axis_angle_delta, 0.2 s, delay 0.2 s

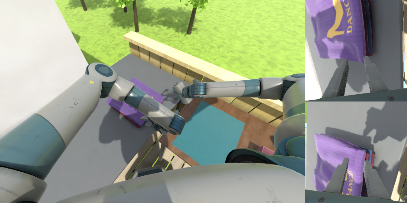R 596 -219 938, 52 44 -73, -56 -47 -68, 36. L 444 -40 937, 52 44 -73, -56 -47 -68, 36. Base. Head -12 55. Camera 123 -17 1599, 56 -12 -82, -21 -98 0

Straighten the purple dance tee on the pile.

right position: 0.2 0.1 0.2; rotation: -0.83 0.56 0.00 0.5
left position: 0.2 0.2 0.2; rotation: -0.33 0.94 0.04 0.8
base: 0.0 0.0 0.0
head: -0.1 -0.1
